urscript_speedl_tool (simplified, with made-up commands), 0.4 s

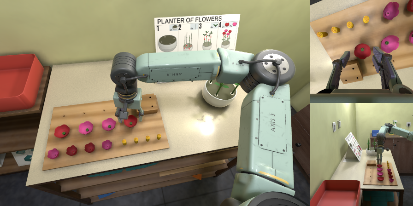R -63 555 332, 0 100 0, -100 0 9, 63. Base. Camera 629, 5 81 59, 100 -6 0

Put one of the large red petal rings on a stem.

speedl(in_tool([-0.009, 0.003, 0.025, 0.02, 0.00, 0.03]), a=5)
rq_move(121)
set_base([0.000, 0.000, 0.000])
